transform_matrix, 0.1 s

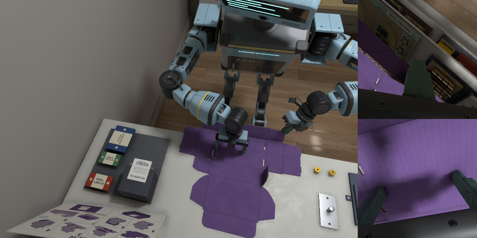R 532 -52 835, 8 0 -100, 1 100 0, 104. L 421 159 846, 26 -42 -87, -26 84 -48, 0. Base. Camera 1036 -83 1812, -52 -20 -83, -24 97 -7
right matrix: -0.997 0.009 0.078 0.532 0.009 1.000 -0.001 -0.052 -0.078 0.000 -0.997 0.835; gripper: 0.104
left matrix: -0.929 -0.265 0.257 0.421 -0.354 0.837 -0.418 0.159 -0.105 -0.479 -0.871 0.846; gripper: 0.000
base: 0.000 0.000 0.000

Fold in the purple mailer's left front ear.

right matrix: -0.997 -0.002 0.072 0.531 -0.002 1.000 -0.005 -0.053 -0.072 -0.006 -0.997 0.821
left matrix: -0.939 -0.271 0.211 0.451 -0.337 0.843 -0.420 0.156 -0.064 -0.465 -0.883 0.852
